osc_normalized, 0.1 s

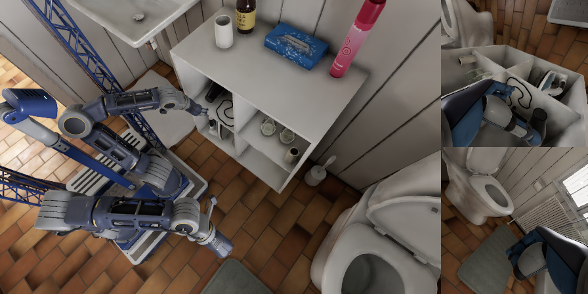R 627 118 712, 0 0 -100, 100 0 0, 0, tips 18 38 68, 14 41 105, 5 37 63, -9 34 56. L 135 475 632, -49 56 -67, -85 -14 50, 81, tips 13 10 103, 18 -89 104, 3 -89 105, -11 -90 102. Camera 674 136 1484, -33 27 -90, 75 65 -8

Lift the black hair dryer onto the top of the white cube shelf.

[0.000, 0.000, 0.000, 0.000, 0.000, 0.000, 1.00, 0.000, 0.000, 0.000, 0.000, 0.000, 0.000, 0.000, 0.000, 0.000, 0.000, 0.000, 0.000, -0.018, 0.086, -0.062, 0.000, 0.000, 0.000, -1.00, 0.000, 0.000, 0.000, 0.000, 0.000, 0.000, 0.000, 0.000, 0.000, 0.000, 0.000, 0.000]
